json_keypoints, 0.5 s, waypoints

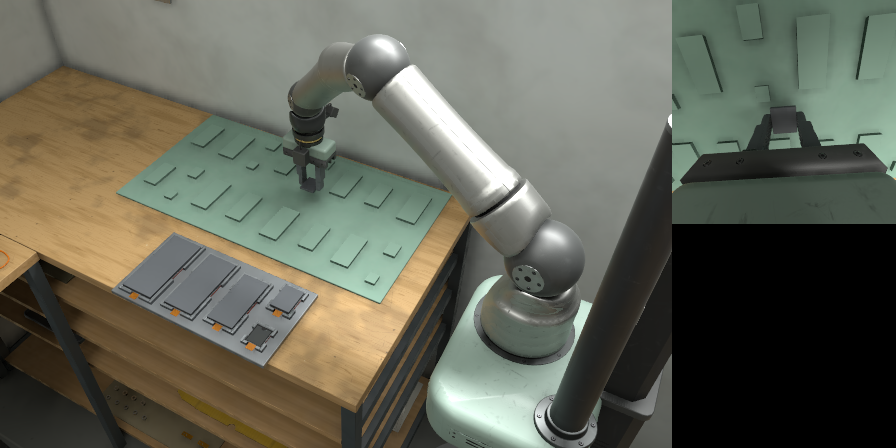R 596 -230 56, 0 0 -100, -100 1 0, 35. Base. Camera -19 728 990, 36 -63 -69, -87 -49 -1
{"arm": {"points": [595.7, -229.8, 176.4, 623.1, -230.7, 56.4, 568.2, -230.0, 56.4]}, "base": [0.0, 0.0, 0.000]}

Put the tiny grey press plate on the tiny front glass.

{"arm": {"points": [541.5, -49.0, 176.8, 563.5, -49.6, 56.7, 518.4, -49.0, 56.9]}, "base": [0.0, 0.1, 0.000]}
